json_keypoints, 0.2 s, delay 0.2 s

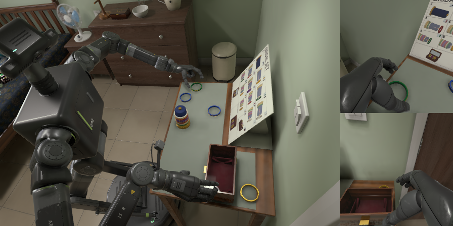R 433 -269 202, 45 35 -82, 77 -62 15, 94, tips 15 -8 124, 21 101 126, 4 102 126, -12 102 122, -28 101 104. L 511 379 50, 38 -56 -73, -87 -49 -8, 84, tips 15 3 124, 24 -96 125, 6 -96 126, -10 -40 66, -21 -39 59. Camera 430 -557 915, -8 64 -76, 98 -9 -18
{"right": {"points": [379.5, -311.3, 300.3, 389.6, -233.7, 192.9, 477.4, -304.9, 210.5], "thumb": [14.6, -8.0, 124.3], "index": [21.2, 101.1, 125.8], "middle": [3.8, 101.7, 125.7], "ring": [-12.4, 101.6, 122.0], "little": [-27.8, 101.2, 104.1]}, "left": {"points": [464.8, 446.5, 138.2, 465.6, 353.6, 46.2, 556.1, 404.4, 54.5], "thumb": [14.8, 2.8, 124.5], "index": [23.6, -96.3, 125.4], "middle": [5.9, -96.4, 125.5], "ring": [-9.8, -39.9, 66.4], "little": [-21.1, -39.4, 59.4]}}

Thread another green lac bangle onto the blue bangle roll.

{"right": {"points": [379.3, -311.6, 300.3, 389.5, -234.0, 193.0, 477.0, -305.0, 210.6], "index": [21.1, 101.0, 125.8], "middle": [3.9, 101.9, 125.7], "ring": [-12.3, 101.8, 122.0], "little": [-28.3, 100.5, 104.7]}, "left": {"points": [465.3, 446.9, 136.0, 466.5, 354.2, 43.7, 557.0, 405.6, 52.2], "thumb": [14.8, 2.4, 124.4], "index": [23.6, -96.5, 125.3], "middle": [5.8, -96.8, 125.4], "ring": [-9.8, -39.8, 66.4], "little": [-21.4, -39.4, 58.6]}}
